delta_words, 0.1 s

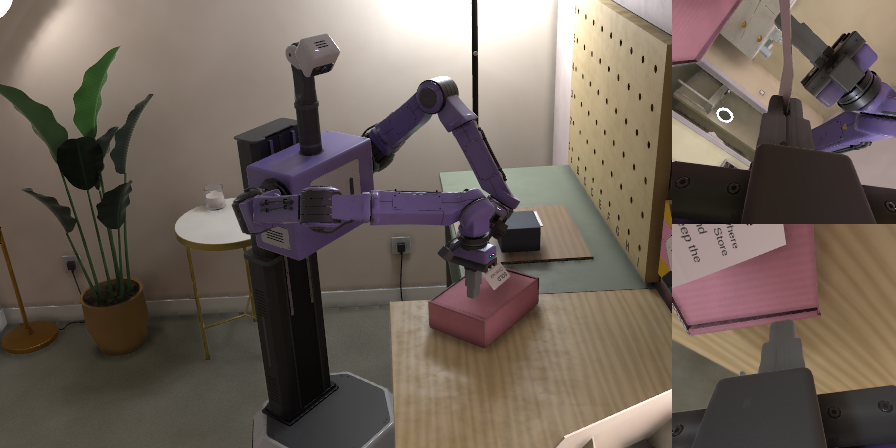R 242 927 1572, 0 100 0, 75 1 -66, 0. L 270 876 1711, -47 12 -87, 38 -86 -33, 4. Base. Camera 1063, -4 42 91, 100 8 0

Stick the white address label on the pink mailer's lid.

R left 4 near 4 tipaway 0 L left 8 near 9 cw 1 close 4 B500500506
